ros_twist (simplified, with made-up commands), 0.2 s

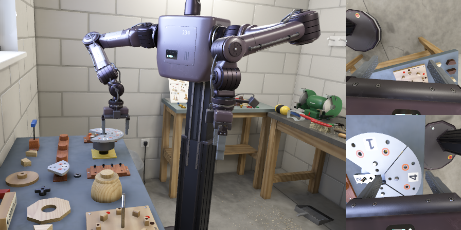R 255 -249 110, 0 0 -100, -81 58 0, 96. L 439 380 253, 0 0 -100, 84 54 0, 110. Base. Camera 1192 745 552, -79 -56 -25, -59 80 7

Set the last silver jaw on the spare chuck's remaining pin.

right_twist: {linear: {x: 0.019, y: 0.002, z: 0.080}, angular: {x: 0.00, y: 0.00, z: 0.00}}
right_gripper: {position: 0.096}
left_twist: {linear: {x: 0.000, y: 0.000, z: 0.000}, angular: {x: 0.00, y: 0.00, z: 0.00}}
left_gripper: {position: 0.110}
cmd_vel: {linear: {x: 0.000, y: 0.000}, angular: {z: 0.00}}
